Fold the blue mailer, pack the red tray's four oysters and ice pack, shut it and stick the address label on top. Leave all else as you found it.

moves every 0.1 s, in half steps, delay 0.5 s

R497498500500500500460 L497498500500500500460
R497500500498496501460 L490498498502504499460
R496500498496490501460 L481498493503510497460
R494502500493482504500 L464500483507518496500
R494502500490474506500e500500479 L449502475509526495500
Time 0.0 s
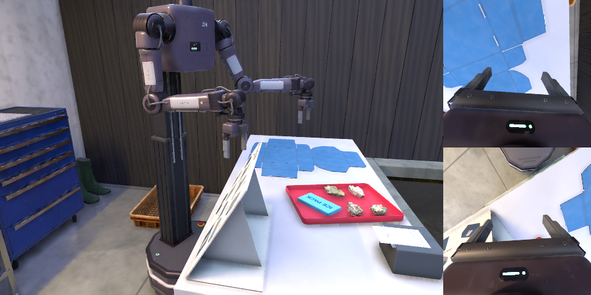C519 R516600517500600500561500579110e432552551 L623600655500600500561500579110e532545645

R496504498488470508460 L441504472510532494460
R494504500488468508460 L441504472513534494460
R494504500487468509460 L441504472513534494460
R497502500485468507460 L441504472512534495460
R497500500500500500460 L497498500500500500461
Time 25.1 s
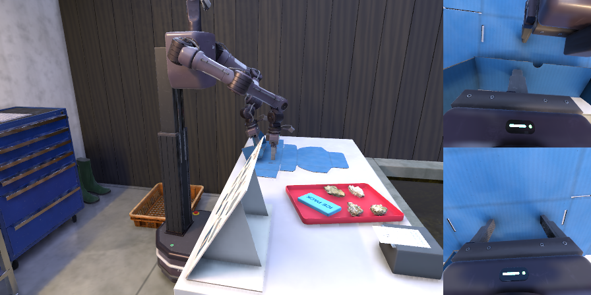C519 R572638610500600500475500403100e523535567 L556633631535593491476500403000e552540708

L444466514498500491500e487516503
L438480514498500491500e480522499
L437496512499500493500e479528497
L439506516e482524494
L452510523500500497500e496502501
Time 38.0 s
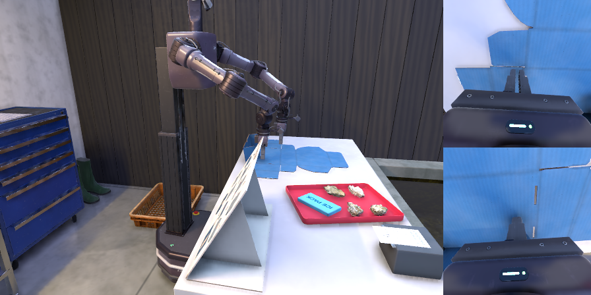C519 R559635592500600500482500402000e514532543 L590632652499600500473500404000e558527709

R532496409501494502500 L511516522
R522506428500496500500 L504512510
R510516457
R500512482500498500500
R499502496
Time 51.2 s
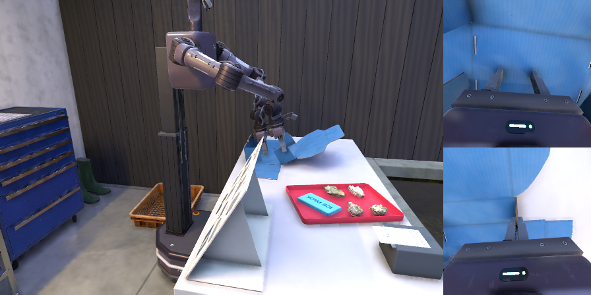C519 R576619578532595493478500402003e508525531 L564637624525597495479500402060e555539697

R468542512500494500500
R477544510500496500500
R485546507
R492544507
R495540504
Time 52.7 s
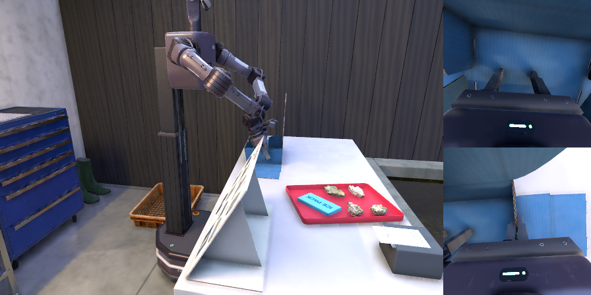C519 R561630583543590491480500402002e500531527 L564637624525597495479500402060e555539697

L520436533e519442525
L536462554501500502496e506454550
L547484570
L550498576500500500496
L542516564
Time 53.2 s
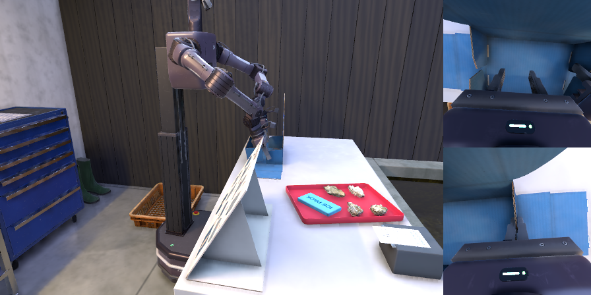C519 R562631583542590491480500402003e500531528 L565615626526596494479499402048e559530701

L528532542500502500496
L513548521
L504554507500500500496
L497548503
L489550509502500506496
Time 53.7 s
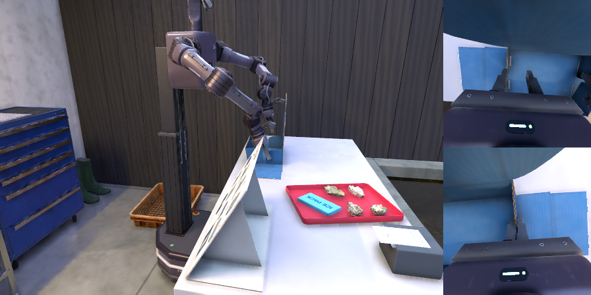C519 R562631583542590491479500402003e500530528 L577612643525597494479500402040e557522717

L488546510
L489544512505500512500
hold
L486542515506500516496
hold
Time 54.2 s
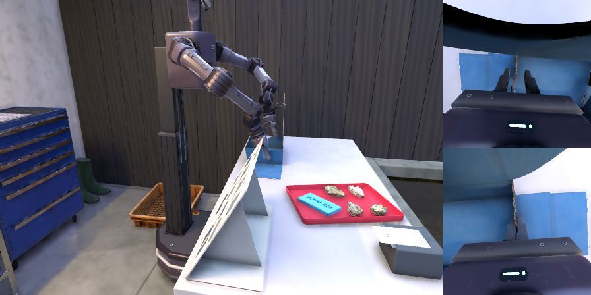C519 R561631583542590491480500402003e500530528 L580619644530595492478499402028e555525720

L486540515507500518496
hold
L488540513506502516496
hold
L485540513507500518496
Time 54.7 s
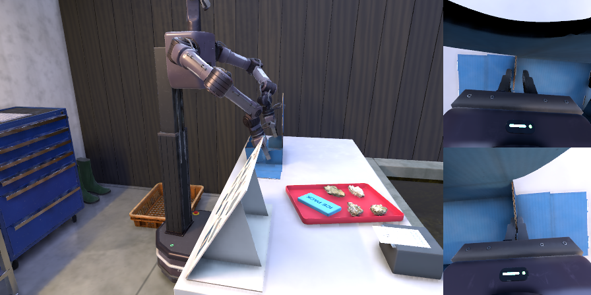C519 R561631583542590491480500402003e500531528 L580619644532594492479499402024e555525720

hold
L486540512506500519497
hold
L488540513507502518497
hold
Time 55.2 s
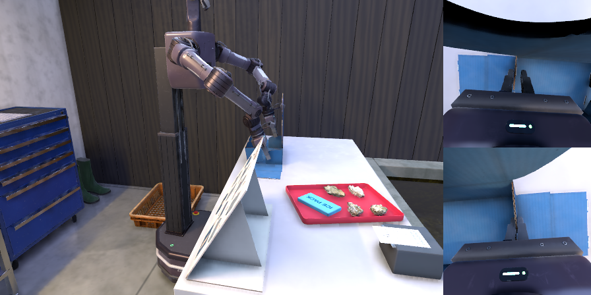C519 R561631583542590491480500402003e500531528 L580619644533594492478499402012e555525720

L486540512504500517500
hold
L488542510504500517497
hold
R500506500500500503519
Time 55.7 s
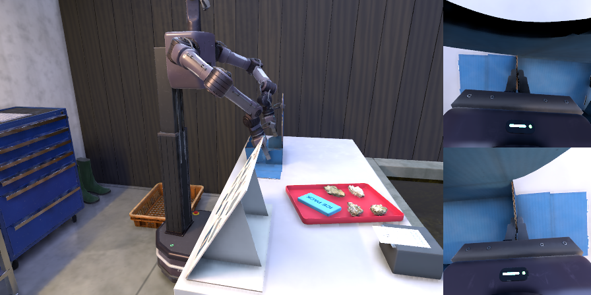C519 R561631582542590491480500402003e500531528 L580619644532594492478500402003e555525720

L487542509503502519505
hold
hold
hold
R503504500
L485542507
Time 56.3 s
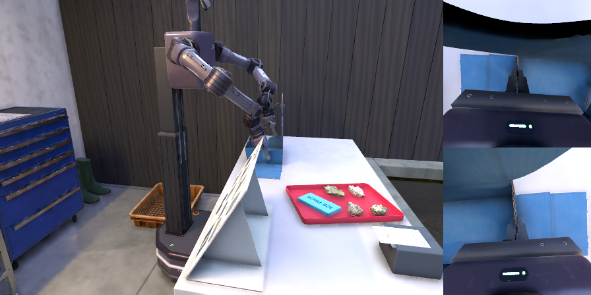C519 R561631582542590491480500402003e500531528 L581619645533594493479501402002e555525719

hold
R497496503 L487542509504502517505
R489488502501502502500
R481484503
R477484504500502500500
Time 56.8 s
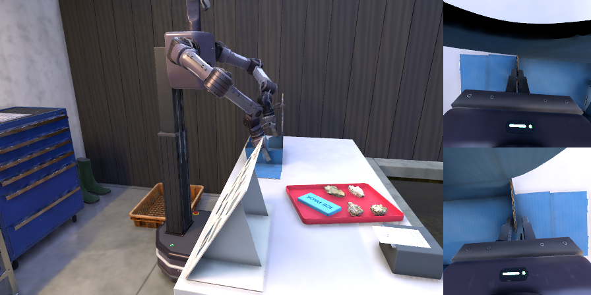C519 R561631582541591491480500402022e500531528 L581619644532594493479500402002e555525720

R481488506499502498500
hold
hold
hold
R501500502500498500496
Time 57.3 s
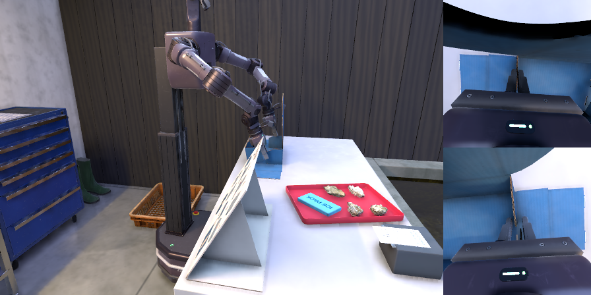C519 R557628583541591491479500402022e498530526 L581619644532594493479500402003e555525719

hold
hold
hold
hold
R503502500500502500496
hold
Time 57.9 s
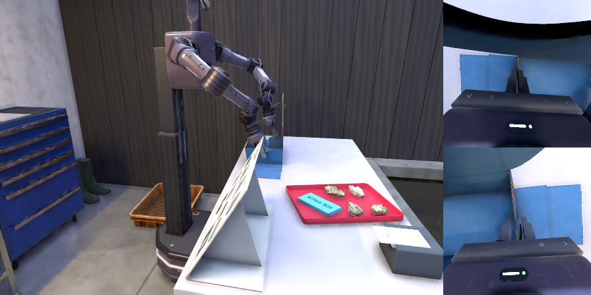C519 R556627583542590491479500402022e498530526 L581619644532594493479500402003e555525719

R501500502500500500496
hold
R500500500500500500497
hold
R501502502500500503497
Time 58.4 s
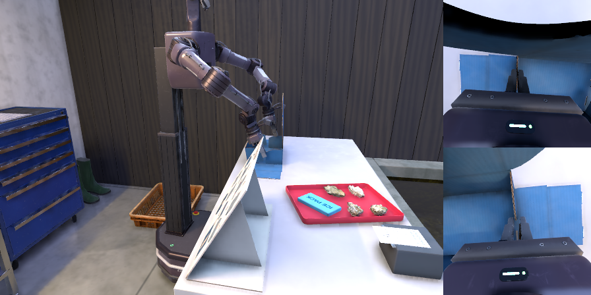C519 R556628583542590491478500402014e498530526 L581619644532594493479500402003e555525719

hold
R503502500500500500500
R502502499500500500505
hold
L485542507504502517523
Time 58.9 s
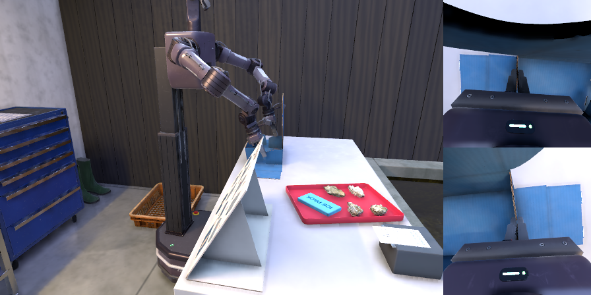C519 R556627583542590491478500402003e498530526 L581619644532594493479500402003e555525719

R501506502
R501512502 L485530507
R500520500 L484508509
R499528498 L490482516504500517496
R496534498 L498456525505500515496
R496532498501500502505 L504452547505502515500
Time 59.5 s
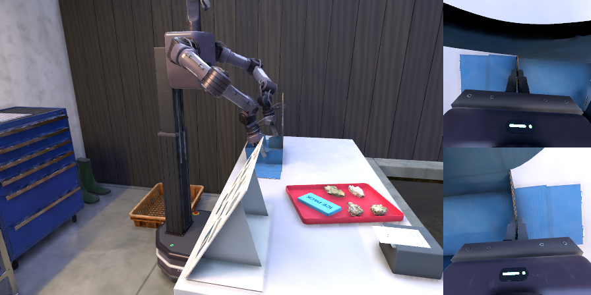C519 R556627583541591491478500402002e498530526 L581619644532594493479500402006e555525719

R493522498 L503470577504504517500
R493514498 L503488598504506517500
L505498604506506516496
L507500603506506516500
L508500601504504517500
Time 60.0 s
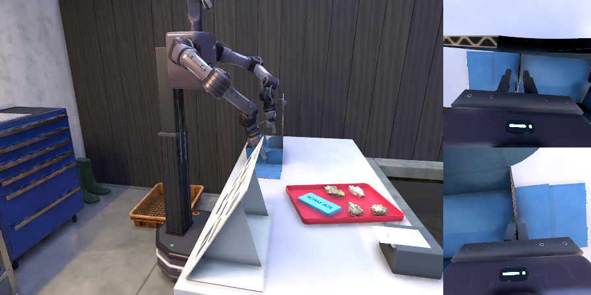C519 R557632583542591491478500402003e498531527 L580611651523597495478500403026e554521725

R492510499500500500500 L507504594503504516500
L507516584503504513496
L503534564504504510500
L502554538504502507496
R494508500 L502570517
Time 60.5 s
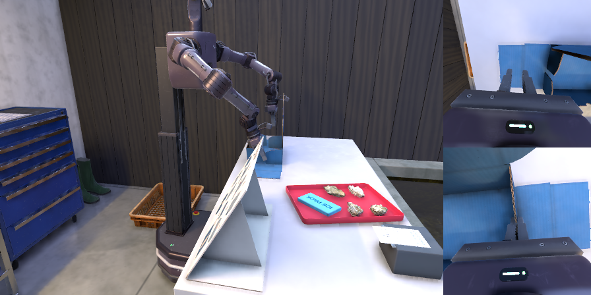C519 R557632583541591491478500402003e498531527 L582610679507600498473500404017e544514740

L498582504502500499497
L497574500
L497554500500500500497
L497530500500500500500
hold
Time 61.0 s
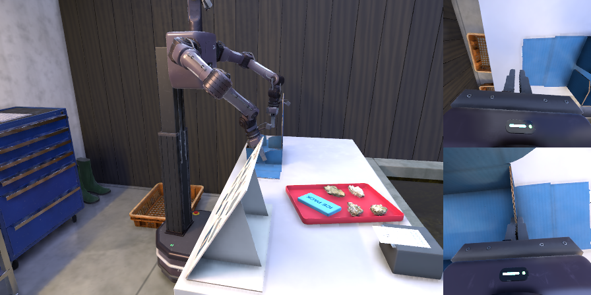C519 R556632583541591491478500402003e498532527 L584622694498600500470499405009e542516742

hold
hold
R494506500500500500490 L497510497
L496520495
L495518494
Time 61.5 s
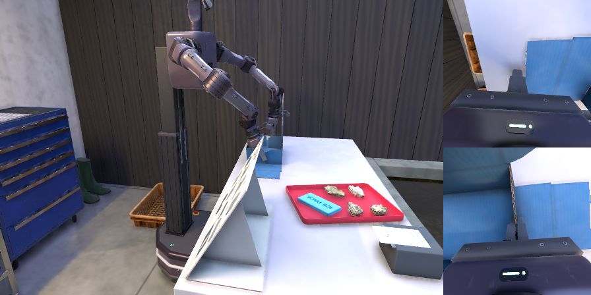C519 R556632583541591491478500402003e498532527 L584635694498600500470500405000e544522738

L496510493
L496504490
L495500488
L494500484
L496500483499500498500
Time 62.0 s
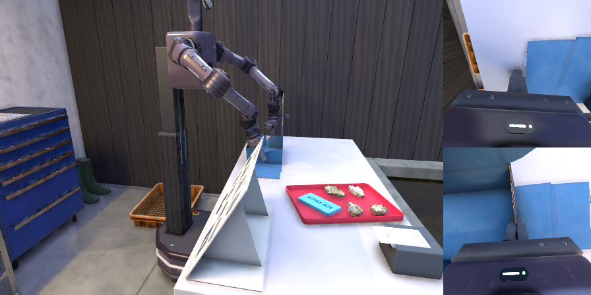C519 R556632583541591491478500402003e498532527 L583638693498600500470500405000e544523737

L497498487495500488500
L496496493492500475500
L495494494488500468500
L496492493488500465500
R497506500 L496490493488498465500
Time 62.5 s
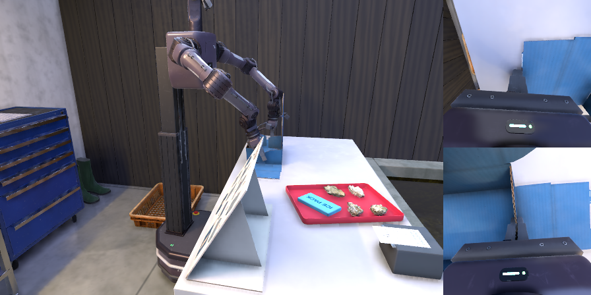C519 R556632584541591491478500402002e498532527 L583638691499600501470500405000e545524736

L496490493488494468500
L496484493492490475500
L495476491494488484500
L494468490
L494458487499498498500
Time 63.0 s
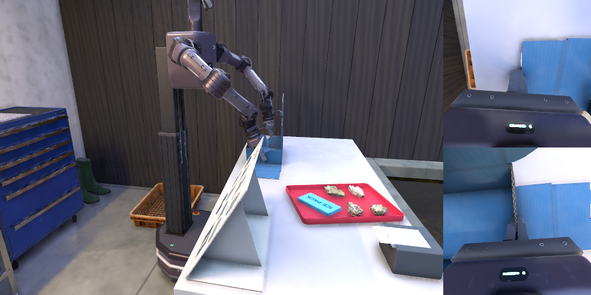C519 R556633583541591491478500402003e498532527 L583637691527596493472501404000e535521746

L494446481
L493440474500500503500
L491438463500500506500e511482498
L489436454
L487440445500502503500
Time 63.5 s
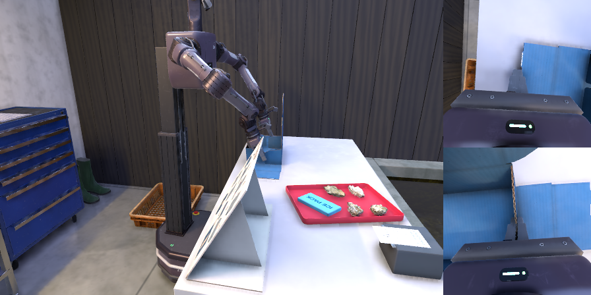C519 R556633583541591491478500402003e498532527 L582630689539592492479500402000e531517751

R500504500 L486444441500502503513
R502500499 L486448438
R504498499 L485452437501500504540
R504496499 L485460437502500506540
R501494502 L483468438502500506540
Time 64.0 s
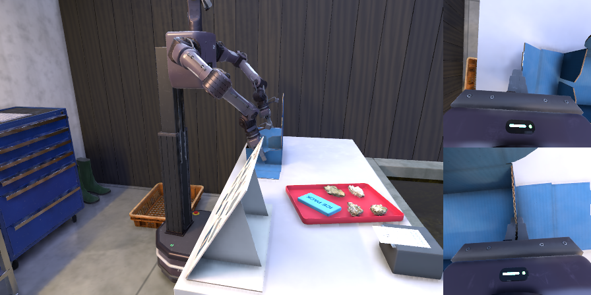C519 R556633583541591491478500402003e498532527 L580614680537593492479500402000e533514750

L483480441502500506540
L483490443501500507540
R498498501 L482502449501500507540e539512445
L483514453501500507530
L486530456501500507500
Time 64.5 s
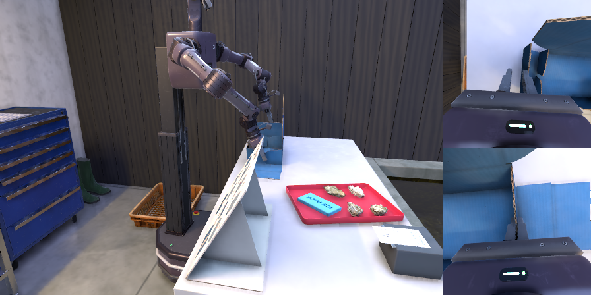C519 R557632583541591491478500402003e498531527 L577603664533594493479500402037e543517740

L487546464504500507500
L489554472502500506500
L491556481501500504497
R498498501 L492556494501500504500
L494550502501502504485
